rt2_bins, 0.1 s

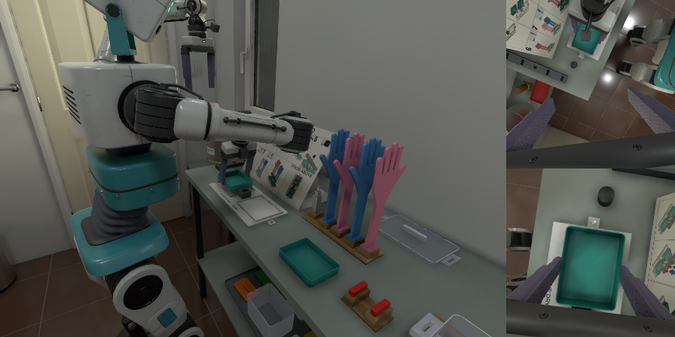R 421 27 52, 4 25 -97, 99 -16 0, 99. L 372 172 398, 0 0 -100, -92 -39 0, 128. Base. Camera -140 -736 497, 60 70 -39, 76 -65 2

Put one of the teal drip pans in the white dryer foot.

0 128 128 124 128 128 128 65 128 128 128 128 128 128 0 128 128 128
